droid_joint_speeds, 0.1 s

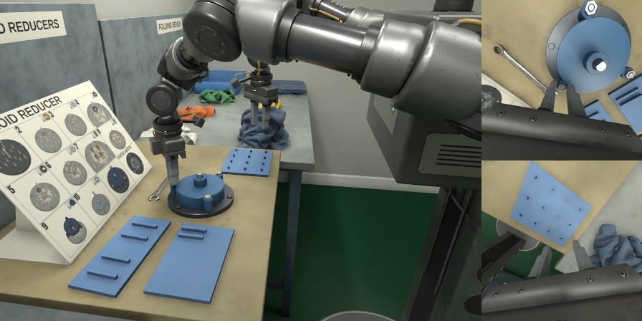R joints 116 40 -118 127 -69 9 -53, 430 -270 967, 0 0 -100, 73 -68 0, 42. L joints 106 -10 -135 64 -51 33 -154, 610 24 908, 0 0 -100, -60 80 0, 21. Torso joints 722. Base. Camera 300 713 1306, 17 -89 -43, -98 -19 0

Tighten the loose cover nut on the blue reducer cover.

[0.00, 0.00, 0.00, -0.01, 0.00, 0.00, 0.00, 0.62, -0.16, 0.09, 0.45, -0.18, -0.54, -0.22, 1.62, 0.81, 0.000, 0.000, 0.000, 0.00]
